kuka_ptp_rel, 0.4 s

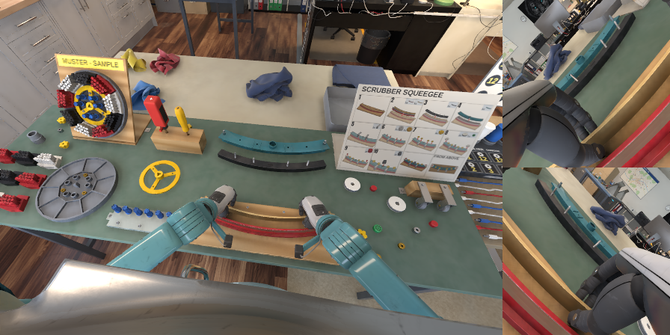R joints -1 27 -41 117 -10 -59 41, 361 -117 49, 14 3 -99, 97 22 14, 14, tips 15 32 125, 21 61 125, 4 61 125. L joints -3 24 -38 117 -9 -59 36, 361 117 50, 14 -3 -99, -96 23 -14, 16, tips 15 -30 125, 21 -61 125, 5 -61 126. Torso joints 445. Base. Camera 101 10 651, 57 8 -82, 14 -99 0

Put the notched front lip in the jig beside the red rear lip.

R: PTP_REL {A1 4.86, A2 4.04, A3 4.78, A4 2.93, A5 16.78, A6 -0.61, A7 -2.31}
R: GRIP(13.8)
R: SET_thumb({thumb_x 0.0, thumb_y 0.9, thumb_z 0.1})
L: PTP_REL {A1 5.51, A2 1.09, A3 2.89, A4 2.33, A5 9.94, A6 -4.45, A7 -2.68}
L: GRIP(14.0)
L: SET_thumb({thumb_x 0.3, thumb_y -3.4, thumb_z -1.0})
